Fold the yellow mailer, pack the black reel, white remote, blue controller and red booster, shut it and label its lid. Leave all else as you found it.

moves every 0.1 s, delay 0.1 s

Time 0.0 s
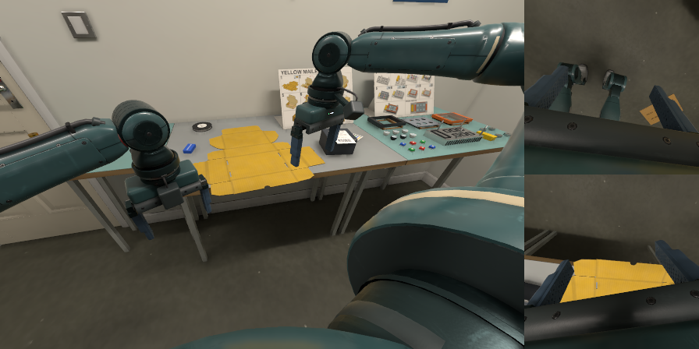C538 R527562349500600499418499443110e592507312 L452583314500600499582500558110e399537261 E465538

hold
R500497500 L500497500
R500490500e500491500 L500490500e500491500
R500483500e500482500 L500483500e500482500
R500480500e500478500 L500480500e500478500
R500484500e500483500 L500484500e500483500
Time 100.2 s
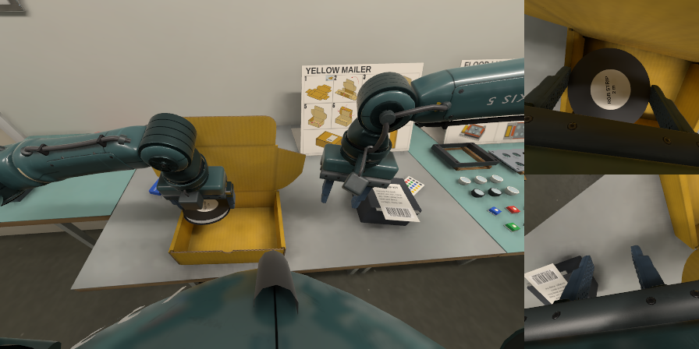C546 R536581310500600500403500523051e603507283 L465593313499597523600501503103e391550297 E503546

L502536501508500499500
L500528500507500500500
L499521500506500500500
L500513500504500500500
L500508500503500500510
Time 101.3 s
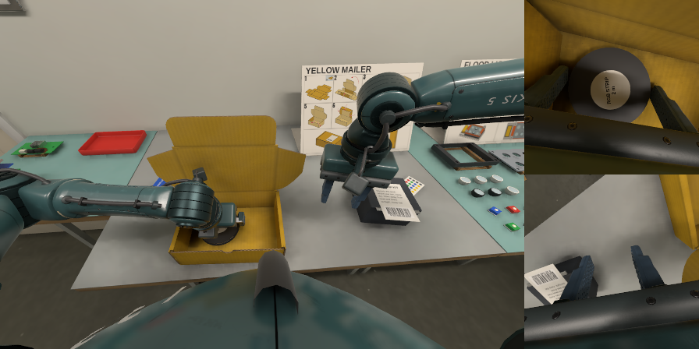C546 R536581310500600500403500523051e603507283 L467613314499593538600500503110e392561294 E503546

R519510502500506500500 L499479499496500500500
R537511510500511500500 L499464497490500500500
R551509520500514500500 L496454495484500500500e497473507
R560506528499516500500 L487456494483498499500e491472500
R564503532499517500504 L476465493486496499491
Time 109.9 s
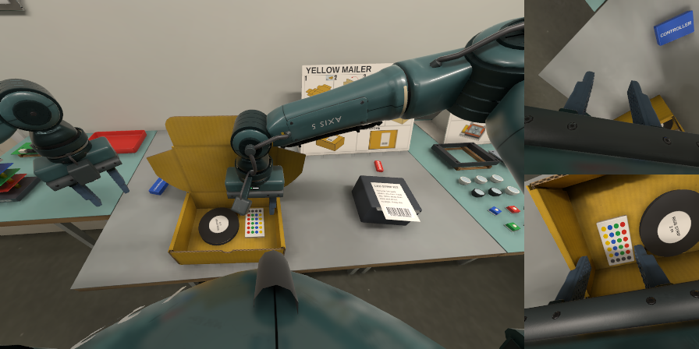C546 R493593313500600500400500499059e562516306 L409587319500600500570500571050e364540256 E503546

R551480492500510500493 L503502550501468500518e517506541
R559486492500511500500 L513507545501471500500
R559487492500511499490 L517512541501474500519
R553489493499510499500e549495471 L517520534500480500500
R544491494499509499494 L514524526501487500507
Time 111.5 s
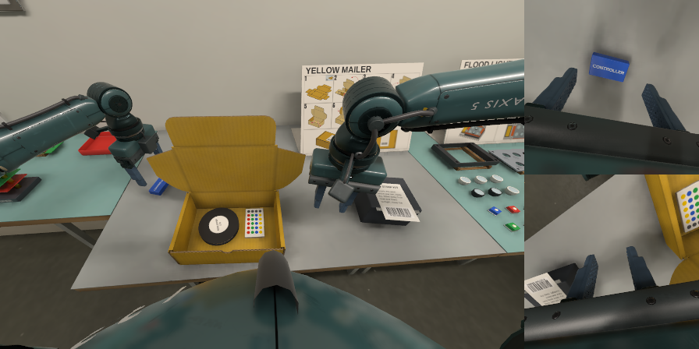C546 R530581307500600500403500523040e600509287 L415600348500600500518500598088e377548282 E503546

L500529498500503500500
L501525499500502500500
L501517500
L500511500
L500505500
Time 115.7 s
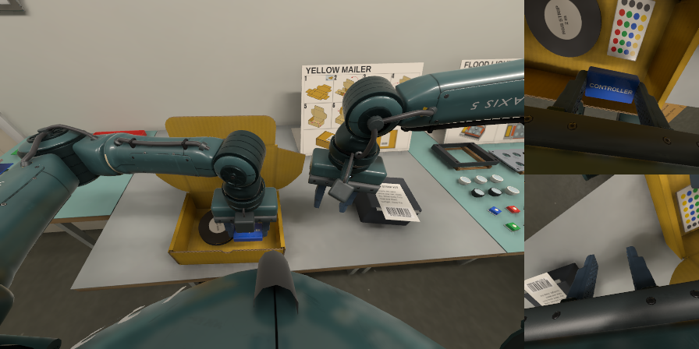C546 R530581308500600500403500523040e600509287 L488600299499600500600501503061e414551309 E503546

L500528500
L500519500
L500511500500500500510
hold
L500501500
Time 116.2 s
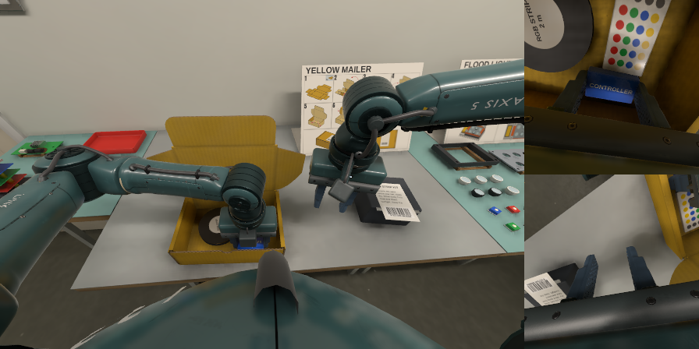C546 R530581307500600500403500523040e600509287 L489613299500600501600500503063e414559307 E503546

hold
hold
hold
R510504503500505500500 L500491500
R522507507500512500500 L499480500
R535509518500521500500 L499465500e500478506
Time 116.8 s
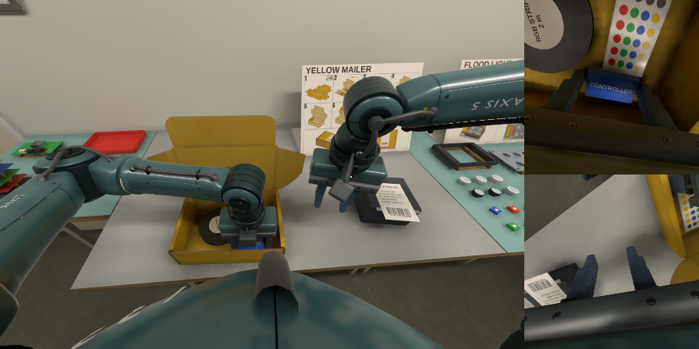C546 R531582308500600500403500525040e601509286 L489612299500600500600500503071e414558307 E503546

R544508530500528499503 L496455500
R549506542500532499500e516508486 L485455501500498500500
R549504547500533500503e510505491 L472464502500497500497
R548501550501534500500 L455477504500495500500
R548501551501534499503 L442486505500494501494
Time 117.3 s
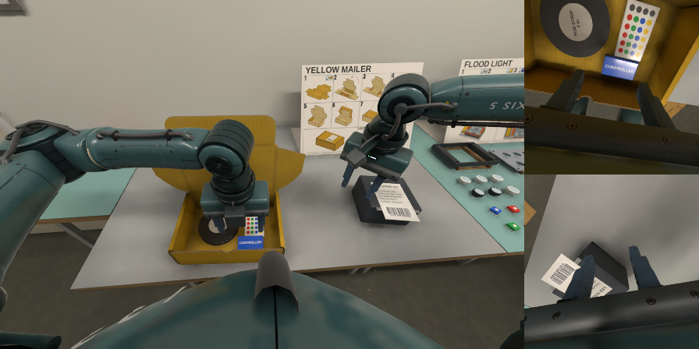C546 R553585325499600499426500568046e610514279 L483592300500600501600500505069e408547307 E503546

R548502551500533499500 L436491505499493501500
R547502551500533499503 L435492505499493500494
R547502551501534499500 L435493505500492500500
R546502550501533499504 L435493505500492501494
R542507546501530499500 L436492505500493501500
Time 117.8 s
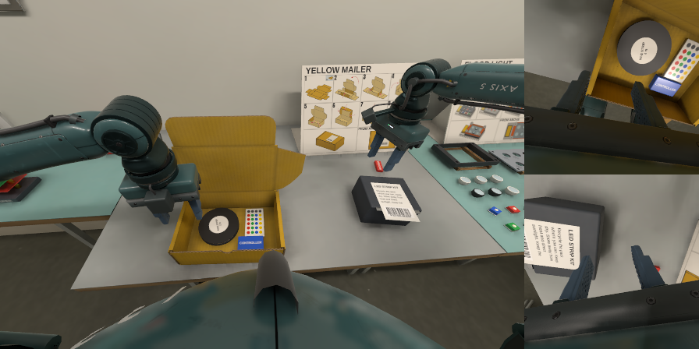C546 R576586348499600499472501596052e608518284 L454587302501600500599499516057e378543285 E503546

R535513539501526499506 L439492505499493501494
R525520529501519499500 L450493504500494501500
R516522520501512500514 L464495503500496501496
R508518512501507500500 L480498502
R503510506
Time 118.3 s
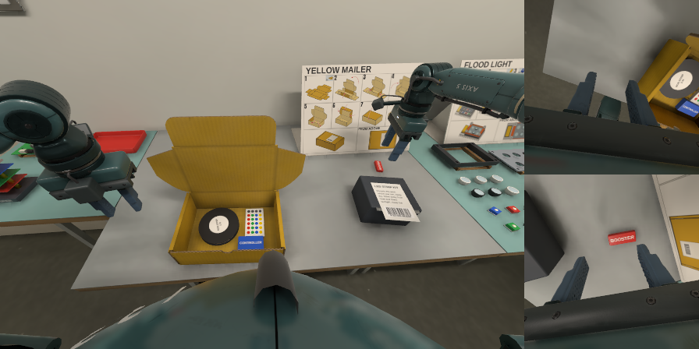C546 R595593369500600499519501598071e597527295 L423583305500600500596500528040e364539258 E503546

L499500500
hold
hold
hold
hold
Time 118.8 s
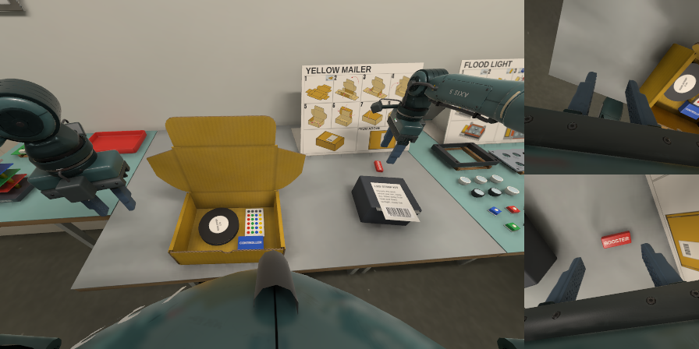C546 R596596370500600500522500598076e596529296 L421582305500600500596500528040e364538257 E503546

hold
R501499501
hold
R500500500
hold
R500501500
R500506501
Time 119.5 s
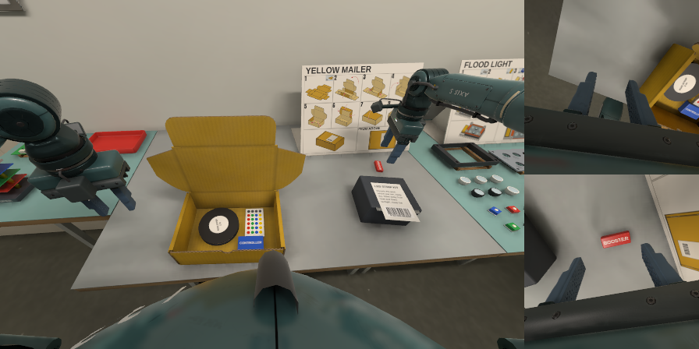C546 R596596370500600500522500598076e596529296 L422582305500600500596500528040e364538257 E503546

R500514502
R501523503
R502529504
R501528503
R500524502500499500500
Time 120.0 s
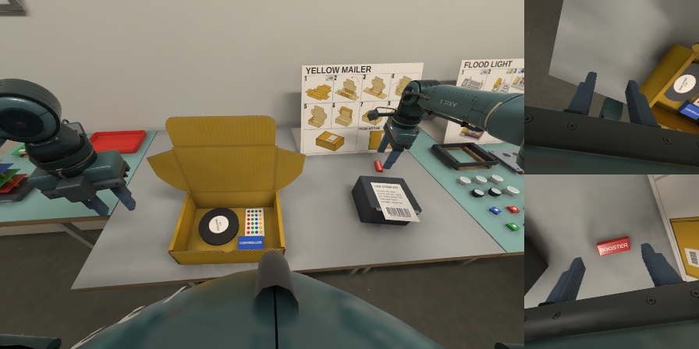C546 R597604371500600500522500598076e593535298 L422582305500600500596500528040e364538257 E503546

R500517500
R500512500
R500506500
hold
hold
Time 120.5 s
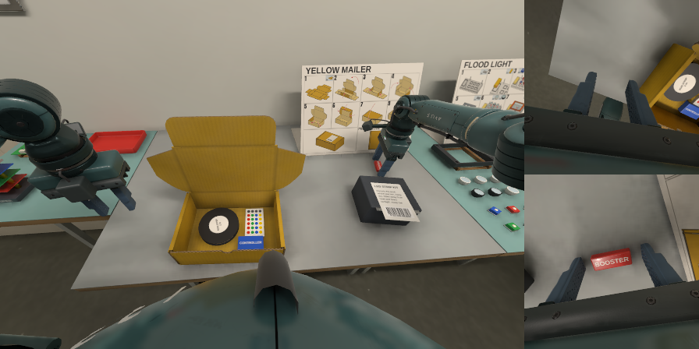C546 R597612372500600500521500598076e591540299 L422582305500600500596500528040e364538257 E503546

R500501500499500500461
hold
hold
hold
hold
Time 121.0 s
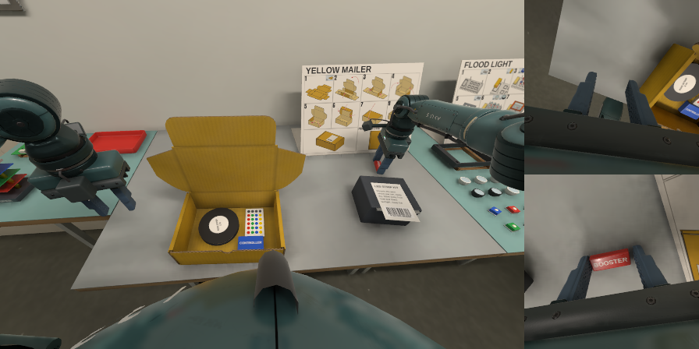C546 R597612372500600500521500598051e591540299 L422582305500600500596500528040e364538257 E503546

hold
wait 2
R500493499
R500483499
R500467500e506478496
R497457497500498500500e509471493 Le499498501
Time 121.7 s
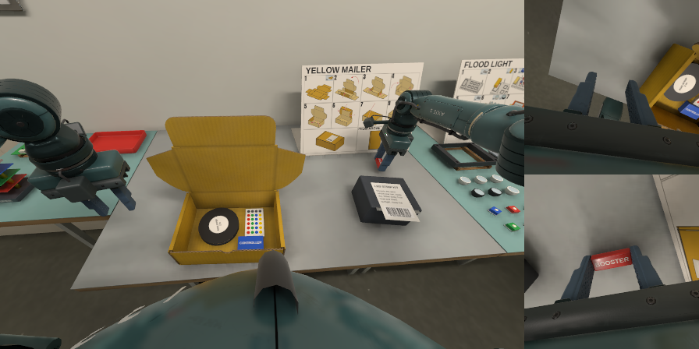C546 R597609372500600500521500598049e591538299 L421582305500600500596500528040e364538257 E503546

R490452490500493500500e516466487
R483458480500488500500e523468480
R472467471500483500500e525468475
R464481461500480500500
R458491456499479500500
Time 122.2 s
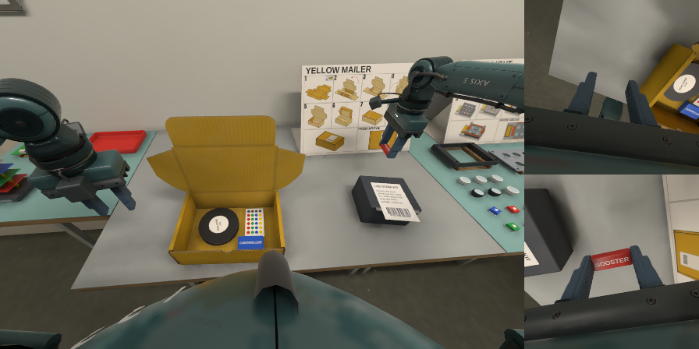C546 R588588362500600500502500600049e601522291 L421582305500600500596500528040e364538257 E503546

R456496453499478501500
R455499452499478501500
R455499452500479501500
R455499453500479501500e504491491
R455498453499478501500
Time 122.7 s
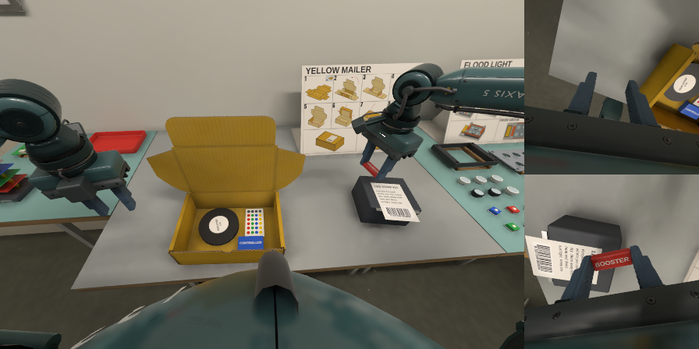C546 R565586338500600501464500593049e610516280 L421583305500600500596500528040e364538257 E503546

R454499452499478500500
R454499453499478501500
R453499456499479501500
R451499460499478501500e478488517
R446500468500478500500
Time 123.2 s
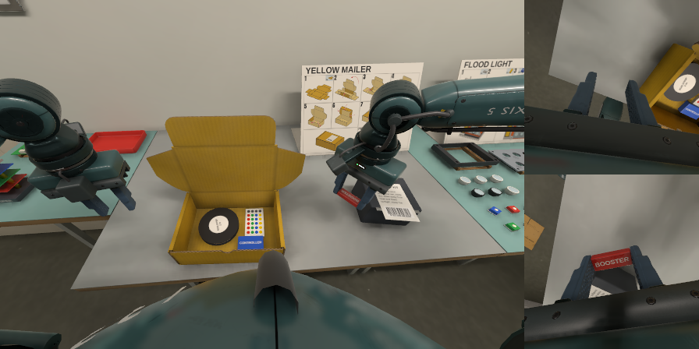C546 R541585314500600500432500573049e607512281 L421582305500600500596500528040e364538257 E503546

R441500477500478501500
R437502483499479501500
R436502486499479501500e442496532
R435502487500479501500e439497527
R435501488500479501500e438500522
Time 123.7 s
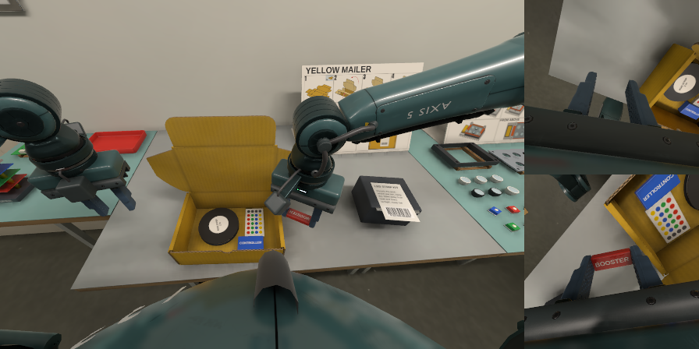C546 R511586302501600500409501541049e584507296 L422582305500600500596500528040e364538257 E503546

R435502488500479501500
R436503489500479501500
R438508491500481501500
R441513494500484500500
R453522497500489500500
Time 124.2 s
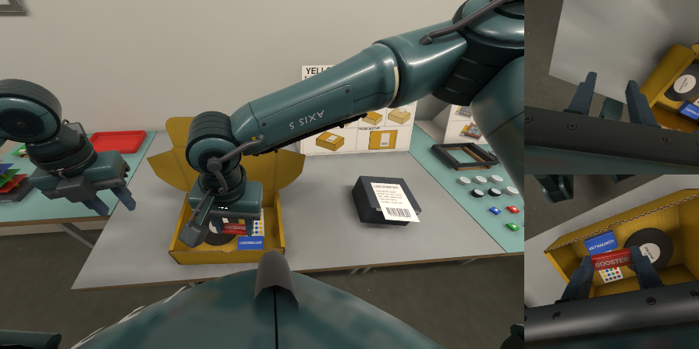C546 R478588296500600500400500507049e552510304 L422583305500600500596500528040e364538257 E503546

R468530499500493501500
R485537501500496501500e481518501
R496539501e489519502
R500534501e493517502
R500527500
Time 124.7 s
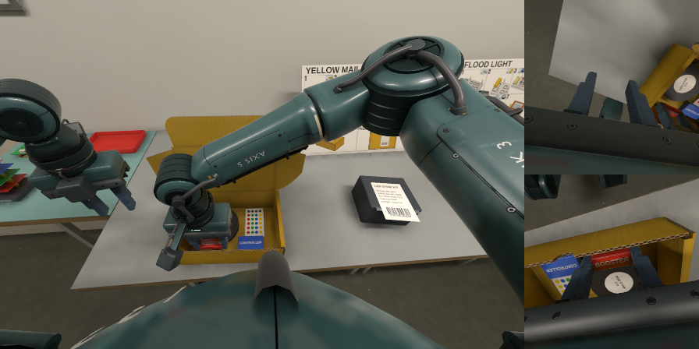C546 R466605296500600499400500497049e535521305 L422582305500600500596500528040e364538257 E503546

R500518500
R500511501500500500510
R501505500
hold
hold
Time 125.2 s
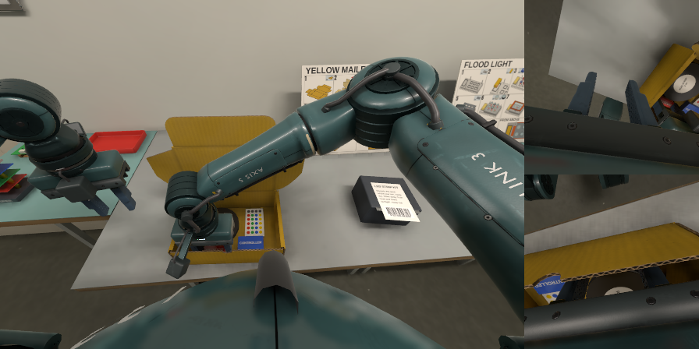C546 R467612296500600499400500497059e533525306 L421582305500600500596500528040e364538257 E503546

hold
hold
R500491501 L502500505500502500500
R500481501 L505500510500506500503
R500466501 L506500513500508500500
R503455501500501500500 L506500512500507500507
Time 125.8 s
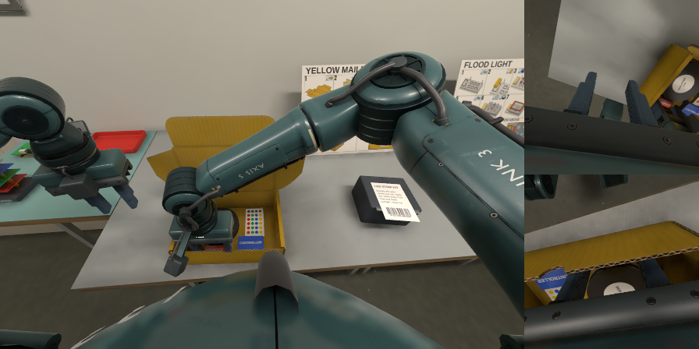C546 R467608296500600500400500497059e534523306 L422582307500600500597500525043e365538259 E503546

R513454504501503500500 L503500507500504500500
R527463508500505500500 L502500503
R543475513500508500500
R555485516500510500497e555485497
R560490518500512500500e560488493
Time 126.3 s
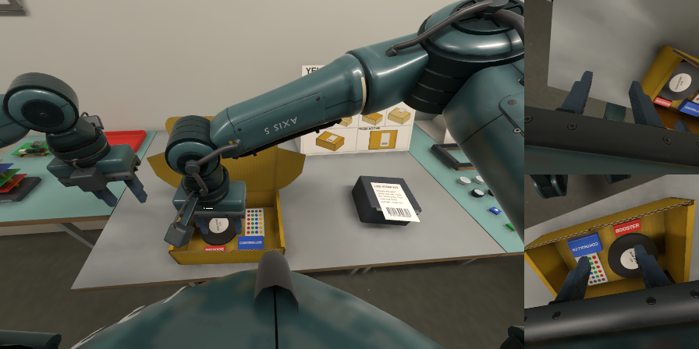C546 R474589298500600500400500502059e548512305 L424583310500600500598500518050e366539263 E503546

R562491517499512499497e561492489
R562491517499512499500e560495485
R561491517500511499500
R555491516500510499500
R547493513500509499496
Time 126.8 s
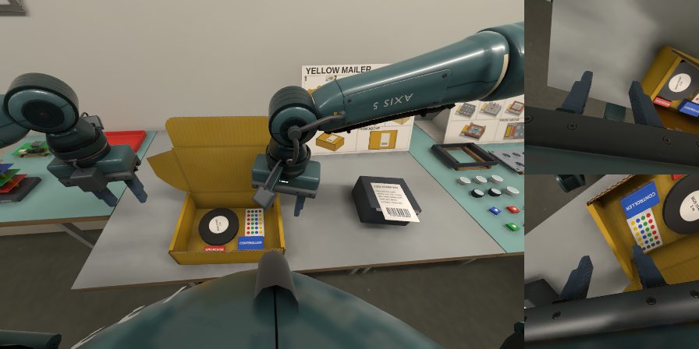C546 R508584308499600500403499524054e580508299 L424583310500600500598500518050e366539263 E503546

R530496509500506499500
R515498505500503499500
R505499502
hold
hold
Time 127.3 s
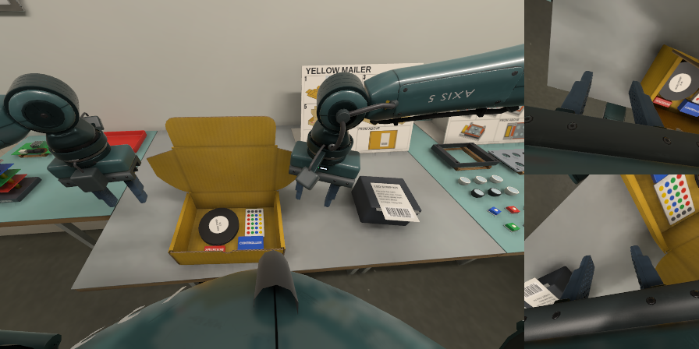C546 R522581312500600500406500533050e592509293 L424583310500600500598500518050e366539263 E503546

hold
B499500500
B492499503
B478497507
B463495513
L500498497 B450493517
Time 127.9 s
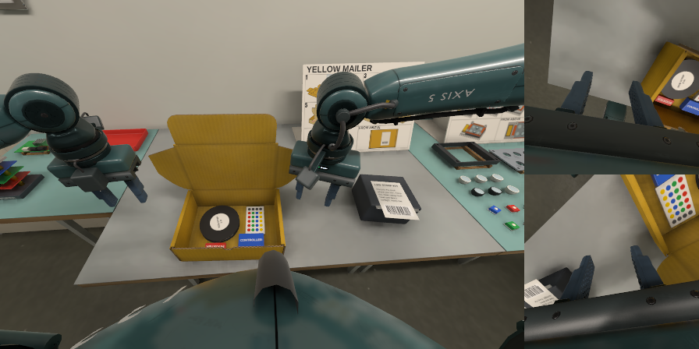C546 R522582312500600499406500533050e592509292 L424583310500600500598500518050e366539262 E503546

B442492520
B439491520
B442491520
B449493518
B461495514
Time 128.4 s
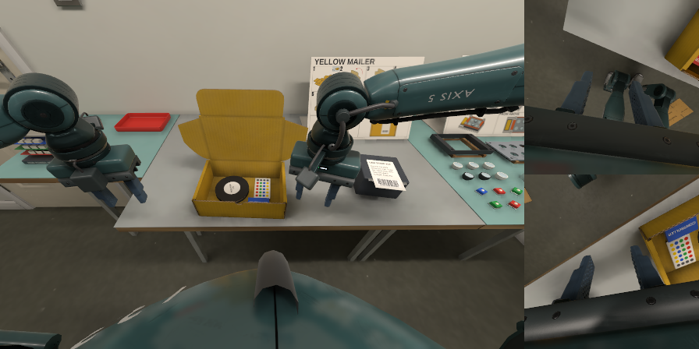C546 R522581312500600500406500533050e592509293 L424583310500600500598500518050e366539263 E503546

B475497508
hold
hold
hold
hold
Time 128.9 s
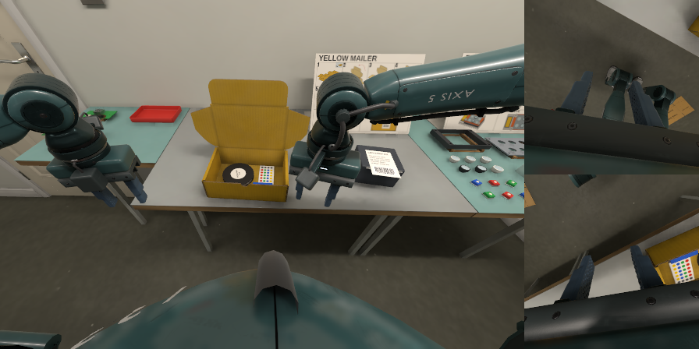C546 R522581312500600500406500533050e592509293 L424583310500600501598500518050e366539263 E503546

hold
hold
R500500501500501500500 L500500501500499499500
R502497507500506501500 L502496507499496496500
R504492514499512503500 L505491514497491493500
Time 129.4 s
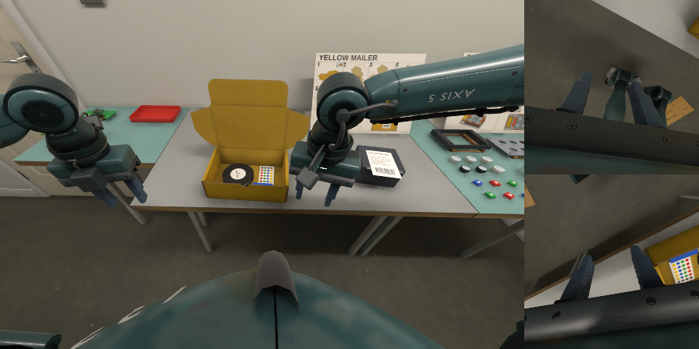C546 R522581312500600500406500533050e592509293 L424583310500600500598500519050e366539263 E503546

R507487526498521506500 L510485526495484487500
R509483535498528508500 L514480535494477482497
R511480540498533509500 L515476540493474479500
R511479542498534509497e506499495 L516475542493473478500
R512479542498535509500e503497496 L516475542493472478500
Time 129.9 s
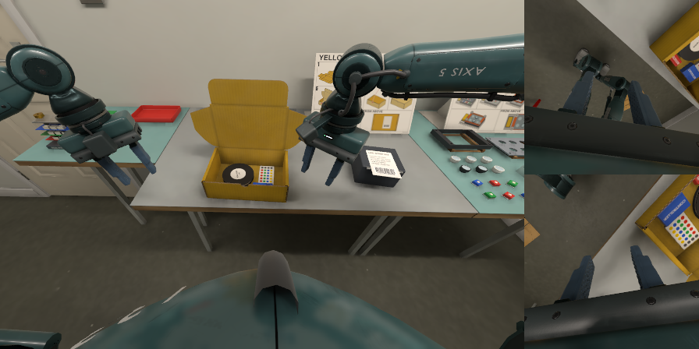C546 R526574326489599499426493567050e597510290 L429574324525597495585480549047e369539270 E503546

R511479543498535509500e501498498 L516475542493472478500
R510479543498534509500e498499501 L516475542494472478500
R508481543497532509500e494500505 L516475542494472478496
R505486545496528508500e485502512 L516475542493473478500
R500491546494522506497e475505518 L516477541492474477494
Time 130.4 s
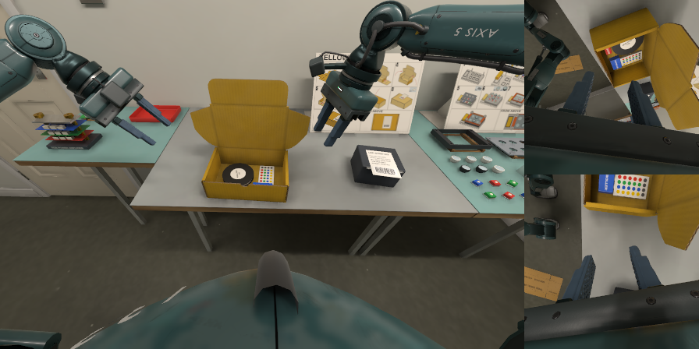C546 R531563349473596505480489597047e596510290 L437561346561579507538464585047e373540277 E503546

R496497544494515505497e467508524 L517480538490480476500
R494499539494510504500 L518483534489486475500
R495501526496505502500 L520488530487494473500
R497501514498503501500 L521491527486500471500
L521493524486504471500
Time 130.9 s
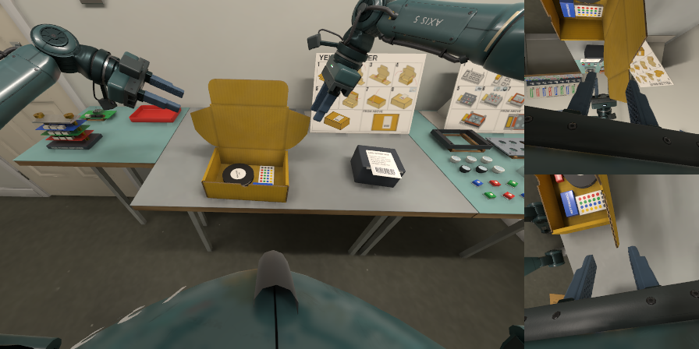C546 R530560369466594502507500600044e581514300 L446552365585550517495476597041e379544286 E503546

L520493522487505472500
L515494518490503478500
L509497512493502485500e524515514
L504498506496501492500e514510507
Le506505503
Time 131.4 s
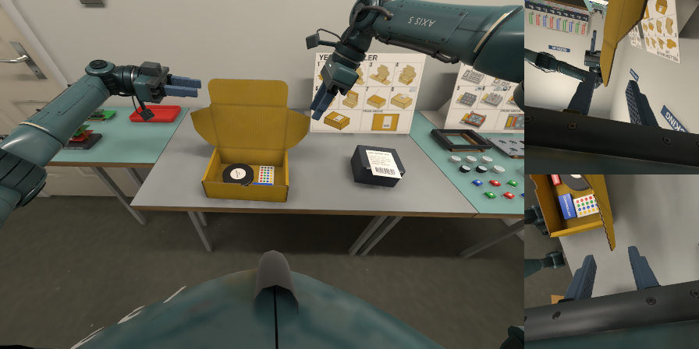C546 R530561370466594503508500600044e580514301 L455549375599511505495499600041e395553298 E503546

hold
hold
R498505501 L504500500500501500500
R496511502 L508500500500502498497
R493520502500499500500 L513500500500504496500e515507508
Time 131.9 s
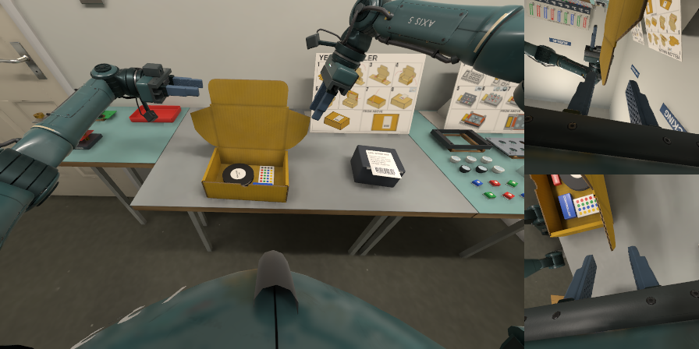C546 R530561370466594503508500600044e580514301 L456549376600509504496500600041e397554299 E503546

R491525502500499500488 L516500499500506495493e522510510
R491526502 L517501499500507495500
R492523502500500500480 L515500499500506496493
R494515501 L509499499
R497508501500500500476 L504499500500501499476
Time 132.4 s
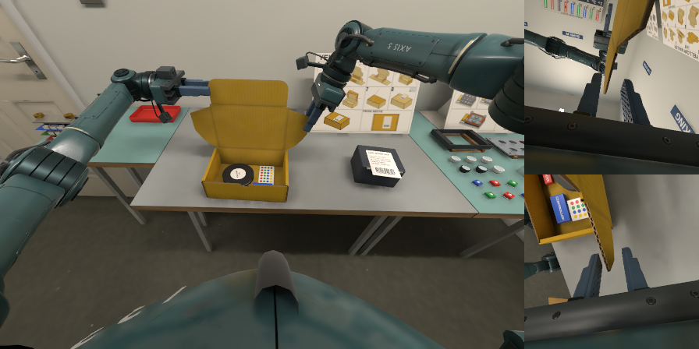C546 R526572372466594502507500600024e578520303 L463549376600501494506500600024e406557304 E503546

hold
hold
R500500500
L501500499501500500500
L500501497509500499500
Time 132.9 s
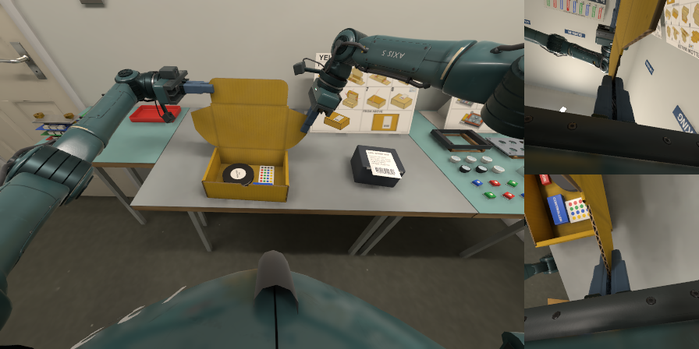C546 R525575372466594502507500600003e577521304 L464549376600500493506500600002e407557304 E503546

L500502493518500498500
L500504489532500497500
L499506486543500497500
L499509485549500496500e489517487
L499512486551500496500
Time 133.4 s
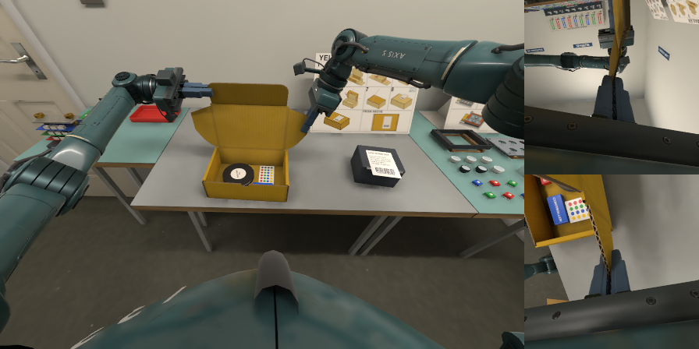C546 R525575372466594503507500600003e577521304 L464550371600500493506460592002e403562301 E503546

L499515489553500496500
L499517491553500496500
L500518494552500496500
L500519497552500496500e505513496
L500519501552500496500e507510499
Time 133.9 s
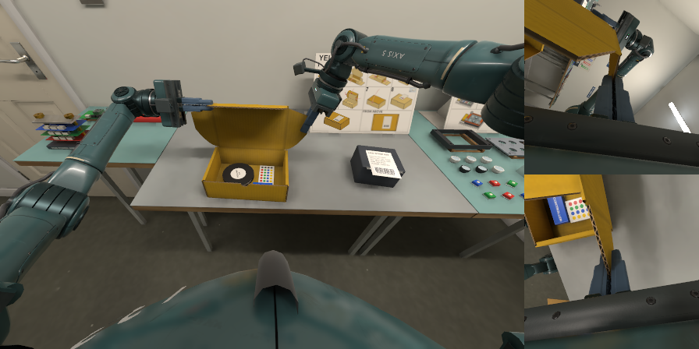C546 R525575372466594503507500600003e577521304 L464557366600500493502403525002e402571296 E503546

L500518504552500496500e509508501
L500516507551499496500e512506504
L501514509550499496500e514503506
L501512511547499496500e514498508
L501509511543499496500e513497509
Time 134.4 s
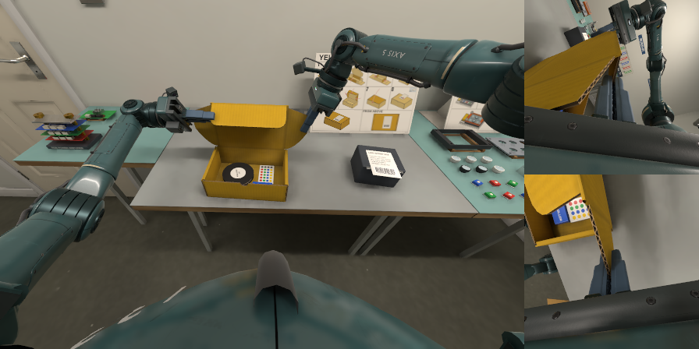C546 R525574372466594503507500600003e577521303 L464566367600500493496420440002e407574297 E503546

L501506509533499497500e510497507
L501503506522500498500e506496505
L500501503512500498500e503497503
R500500499 L500500501505500499500
hold
